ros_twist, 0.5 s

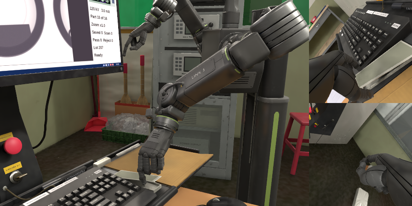R 408 56 409, 0 0 -100, 100 0 0, 0, tips 28 66 79, 25 92 102, 5 34 54, -8 32 49, -19 32 46. L 383 453 133, -4 1 -100, -63 -78 2, 30, tips 13 -10 105, 13 -69 106, 5 -36 63, -9 -33 55, -18 -33 50. Camera 419 1076 468, -7 -97 -23, -100 7 0

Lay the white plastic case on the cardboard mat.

right_twist: {linear: {x: 0.000, y: 0.000, z: 0.000}, angular: {x: 0.00, y: 0.00, z: 0.00}}
right_gripper: {position: 0.000}
right_thumb: {thumb_x: 0.000, thumb_y: 0.000, thumb_z: 0.000}
right_index: {index_x: 0.000, index_y: 0.000, index_z: 0.000}
right_middle: {middle_x: 0.000, middle_y: 0.000, middle_z: 0.000}
right_ring: {ring_x: 0.000, ring_y: 0.000, ring_z: 0.000}
right_little: {little_x: 0.000, little_y: 0.000, little_z: 0.000}
left_twist: {linear: {x: -0.001, y: -0.010, z: 0.001}, angular: {x: 0.00, y: 0.00, z: 0.00}}
left_gripper: {position: 0.030}
left_thumb: {thumb_x: 0.000, thumb_y: 0.000, thumb_z: 0.000}
left_index: {index_x: 0.000, index_y: 0.000, index_z: 0.000}
left_middle: {middle_x: 0.000, middle_y: 0.000, middle_z: 0.000}
left_ring: {ring_x: 0.000, ring_y: 0.000, ring_z: 0.000}
left_little: {little_x: 0.000, little_y: 0.000, little_z: 0.000}
